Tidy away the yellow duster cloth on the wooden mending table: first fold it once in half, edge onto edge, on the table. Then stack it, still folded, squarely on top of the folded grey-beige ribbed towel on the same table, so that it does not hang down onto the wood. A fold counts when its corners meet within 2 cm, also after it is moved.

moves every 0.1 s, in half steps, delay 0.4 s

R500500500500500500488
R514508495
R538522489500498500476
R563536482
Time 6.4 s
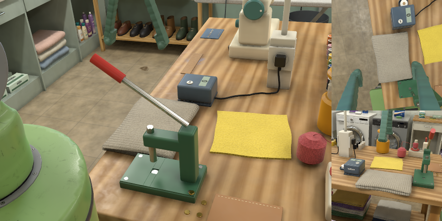C532 R473602498500600500594500466140e447469419

R579546476500496500474
R586550473500496500500
R590550474501496498500
R590550474501496498500
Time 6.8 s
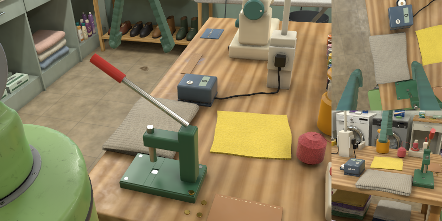C532 R478606496500600500594500467137e449470420

R590550474501496498500
R590550474501496498500
R590552474501496498500
R588552474501496498500
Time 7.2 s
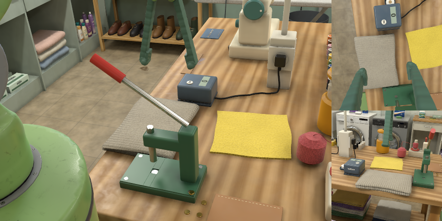C532 R497616491499600500595501470113e459476422

R588550474501496498500
R588550474501496498500
R588550472501496496500
R588550474501496496500
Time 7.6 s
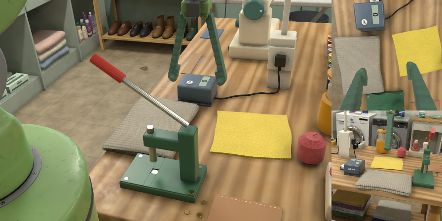C532 R517628485499600500596501472113e472485423

R585548475501496498500
R574544478501496498500
R558534482
R536518489
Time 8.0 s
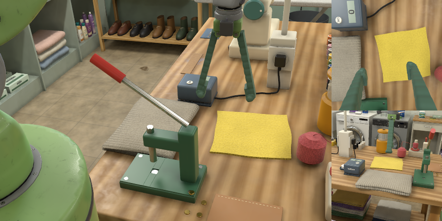C532 R538640478499600500597501476113e487499422

hold
R502502501
hold
R500500500
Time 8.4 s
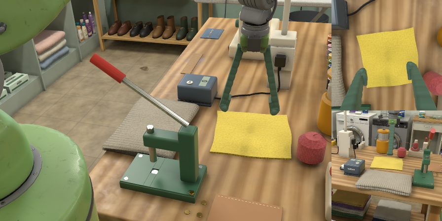C532 R551647475499600500598501478113e494507421

hold
R499506502
R504530507
R508556510
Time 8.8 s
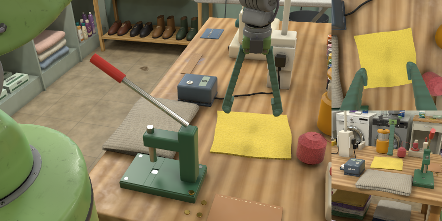C532 R552648475500600500598500478113e495508421

R509570513500502500500
R507568512
R504554507
R503540503
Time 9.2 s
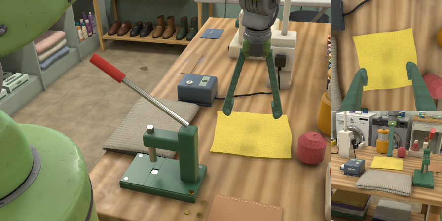C532 R552652476500600500597500478113e496511422

R502532501
R500528500501500498484
hold
R500508500500500500490
